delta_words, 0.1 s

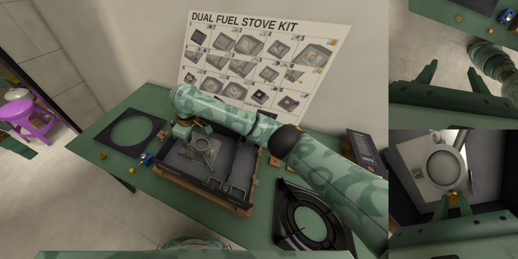R -28 447 317, -1 100 0, -43 0 -90, 24. L -434 290 182, 0 100 0, 94 0 -34, 70. Base. Head 0 50. Camera 545, 0 76 64, 100 0 0

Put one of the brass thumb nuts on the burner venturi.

R left 2 down 3 away 1 close 10 L right 0 B500500500
